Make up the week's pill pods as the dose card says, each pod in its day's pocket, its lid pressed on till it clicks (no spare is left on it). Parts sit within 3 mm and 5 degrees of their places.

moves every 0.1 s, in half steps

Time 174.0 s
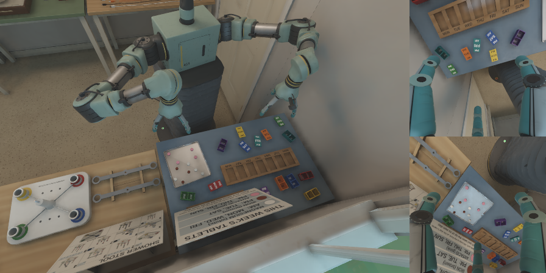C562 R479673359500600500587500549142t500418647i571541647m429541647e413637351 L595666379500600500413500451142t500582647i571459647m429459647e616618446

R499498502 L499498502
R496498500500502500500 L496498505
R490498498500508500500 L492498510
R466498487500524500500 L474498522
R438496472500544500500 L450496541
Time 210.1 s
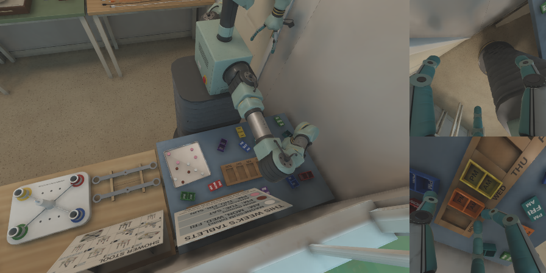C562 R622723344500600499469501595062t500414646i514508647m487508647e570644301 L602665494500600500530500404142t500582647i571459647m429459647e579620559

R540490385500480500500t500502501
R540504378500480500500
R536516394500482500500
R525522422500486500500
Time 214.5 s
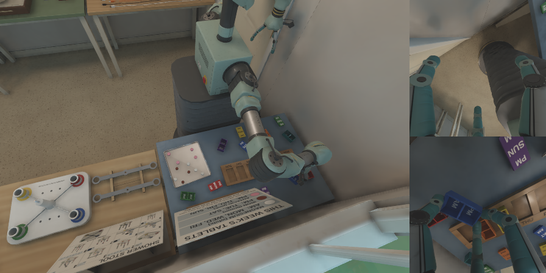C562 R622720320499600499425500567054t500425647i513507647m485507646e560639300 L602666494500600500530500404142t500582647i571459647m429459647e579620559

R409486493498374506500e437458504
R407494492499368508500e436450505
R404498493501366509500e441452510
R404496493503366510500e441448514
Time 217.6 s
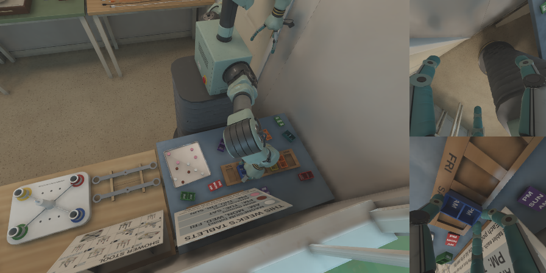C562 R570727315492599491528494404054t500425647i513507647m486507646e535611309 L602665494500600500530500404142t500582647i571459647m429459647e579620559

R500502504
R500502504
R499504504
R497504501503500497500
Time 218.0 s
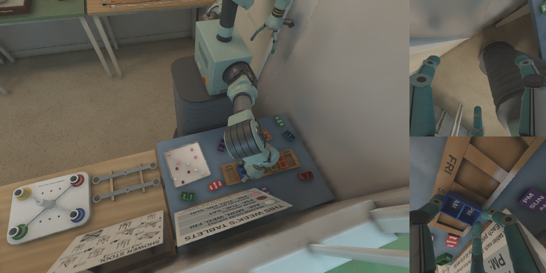C562 R571727316492599491528494404054t500425647i513507647m485506646e535612308 L602665494500600500530500404142t500582647i571459647m429459647e579620559

R496506499507500492500
R493508495511500487500
R493506495515500484500
R493504497512500485500
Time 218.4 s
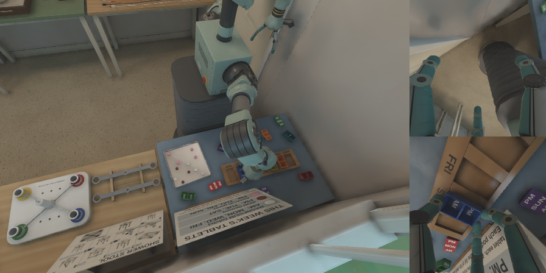C562 R570729315497600496528497404054t500425647i513507647m485506646e532613309 L602665494500600500530500404142t500582647i571459647m429459647e579620559

R494500498508500490500
hold
hold
R498498499
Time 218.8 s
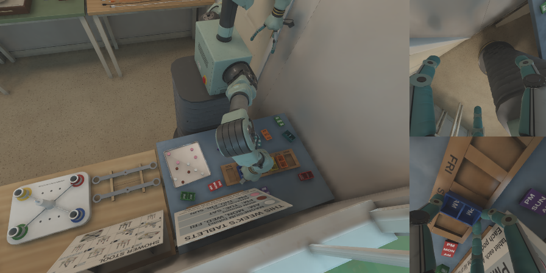C562 R570729315501600500528500404054t500425647i513507647m485506646e529612310 L602665494500600500530500404142t500582647i571459647m429459647e579620559

hold
hold
Rt500502503i501502500m502503501
Rt500510505i502503500m504504501
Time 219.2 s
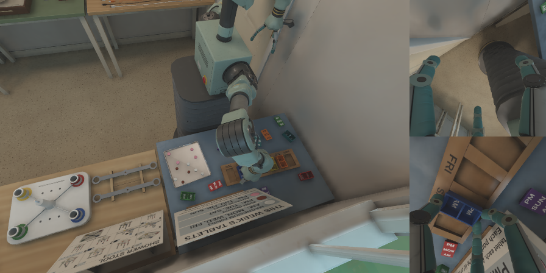C562 R570729315501600500528500404056t500424648i513508647m486508647e529612310 L602665494500600500530500404142t500582647i571459647m429459647e579620559

Rt500514506i503503500m505505501
Rt500511505
Rt500505503i502498500m501498500
Rt500495499i500494500m498494499
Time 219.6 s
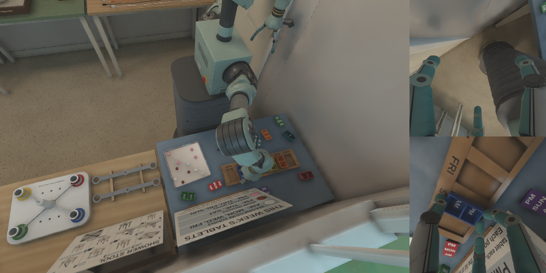C562 R570729315501600501528500404056t500426651i515511647m489511648e530612310 L602665495500600500530500404142t500582647i571459647m429459647e579620559

hold
Rt500489495i498497500m498497499
Rt500485491i497498499m496498499
Rt500485491i497499499m496499499
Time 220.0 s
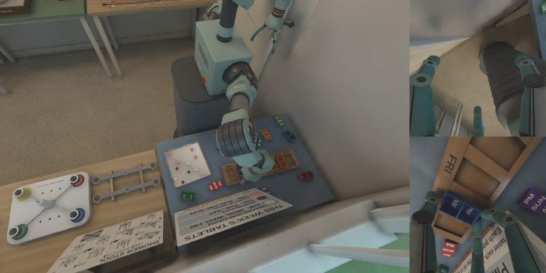C562 R570729315501600500528500404063t500412644i513507647m486507646e530612310 L602665494500600500530500404142t500582647i571459647m429459647e579620559

Rt500496498m499500500
Rt500504503m500501501
Rt500507505i500499500m502502502
Rt500505503i501499500m502501501
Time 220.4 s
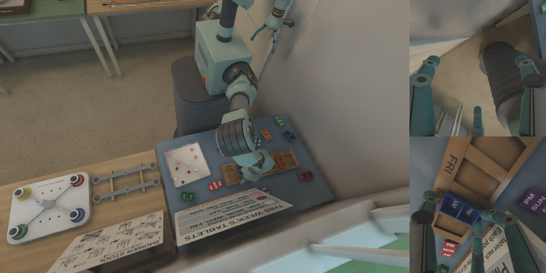C562 R570729315501600500528500404063t500413646i512508647m486508647e529612310 L602665494500600500530500404142t500582647i571459647m429459647e579620559

R498498499i502499500m501500500
R500498496i503499499
R500492494
R500484494i502500500
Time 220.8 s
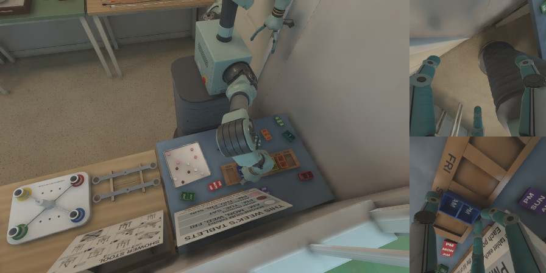C562 R570729314501600500528500404062t500415646i515507646m487508647e530612310 L602665494500600500530500404142t500582647i571459647m429459647e579620559

R505470498501504498500t500501500i500501501
R515456501501510498500i499501501
R540454502500526500500
R578464504500548500500i498500500e531510486
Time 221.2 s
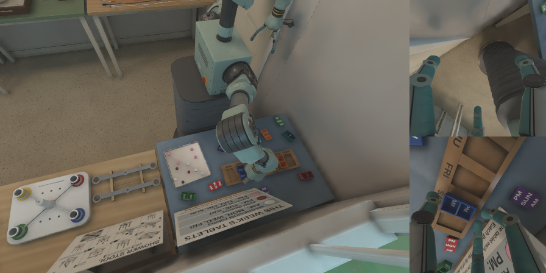C562 R574723314502600500520500402061t500416646i514508647m487508647e529609311 L602665494500600500530500404142t500582647i571459647m429459647e579620559

R616480506502572501500i499500500e560540467
R649490508502592501500e585564456
R668496508502604501500e611578455
R678496510500610500500e620582460
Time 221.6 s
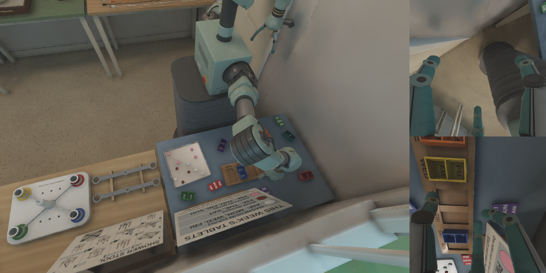C562 R597722315501600500472501404061t500416646i514508647m487508647e541616306 L602665494500600500530500404142t500582647i571459647m429459647e579620559

R682496512500612500500e632588469
R681496513500612500500e636594479
R677498512500610500500
R669500511500606500500
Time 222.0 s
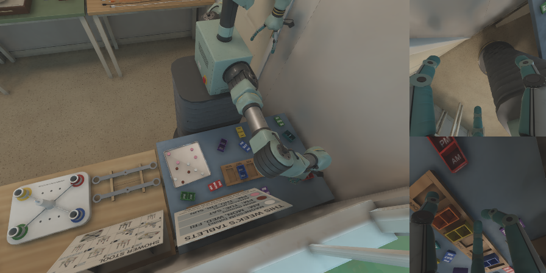C562 R626722317500600500422500438061t500416646i514508647m487508647e562630302 L602665494500600500530500404142t500582647i571459647m429459647e579620559

R646508511500592500500
R612520509500572500500
R573526506498548499500t500499500
R539522504498526499500
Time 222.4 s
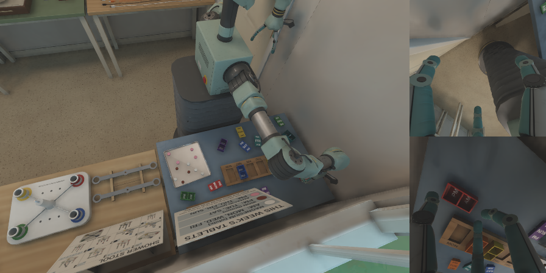C562 R644725318499600501404500470061t500415646i514508647m487508647e578643303 L603666494500600500530500404142t500582647i571459647m429459647e579620559

R516514502
hold
hold
R497498501
hold
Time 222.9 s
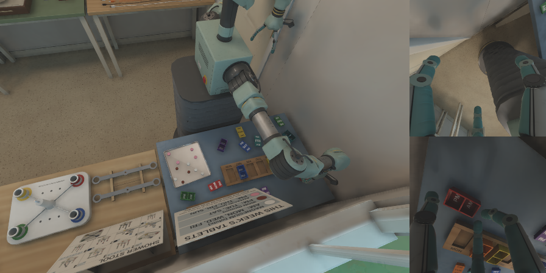C562 R646727318500600500403500475062t500415646i514508647m487508647e581645304 L602665494500600500530500404142t500582647i571459647m429459647e579620559

hold
R497504501
R497512501
R497522501
R497524501
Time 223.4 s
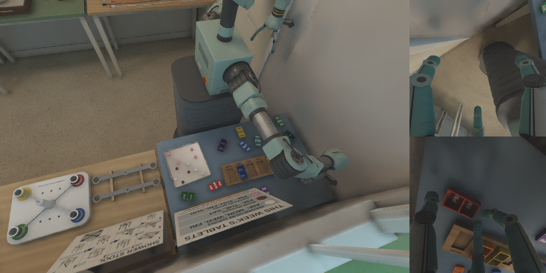C562 R646728318500600500403500475062t500415646i514508647m487508647e581645304 L602665494500600500530500404142t500582647i571459647m429459647e579620559

R497522501
R497518501
R497512501
hold
